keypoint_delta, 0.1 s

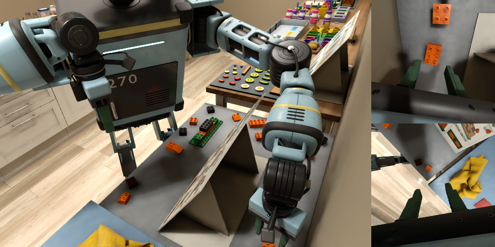R -217 331 493, 0 100 0, 50 0 -87, 48. L 161 591 334, -1 100 0, -73 -1 68, 48. Base. Camera 652, -4 58 81, 100 8 0

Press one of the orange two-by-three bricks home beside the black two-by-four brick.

R500500500 L497518495 B500500500
